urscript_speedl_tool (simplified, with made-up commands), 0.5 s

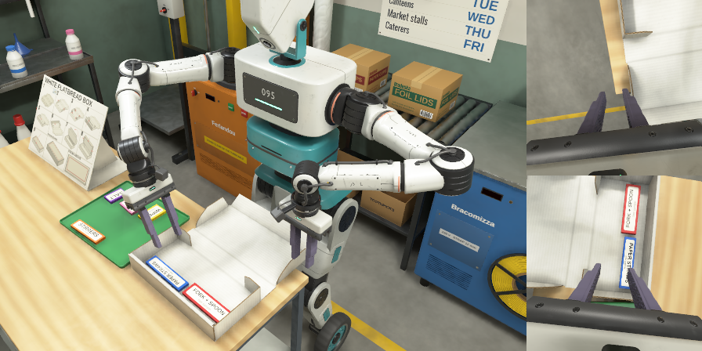R -276 865 896, 25 94 -25, -70 0 -71, 56. L 88 862 809, 0 100 0, -72 0 69, 35. Base. Camera 1784, -1 59 80, 100 2 0

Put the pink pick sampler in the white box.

right: speedl(in_tool([-0.245, -0.045, -0.071, -0.01, -0.30, 0.02]), a=5)
right: rq_move(143)
left: speedl(in_tool([0.000, 0.000, 0.000, 0.00, 0.00, 0.00]), a=5)
left: rq_move(185)
set_base([0.000, 0.000, 0.000])
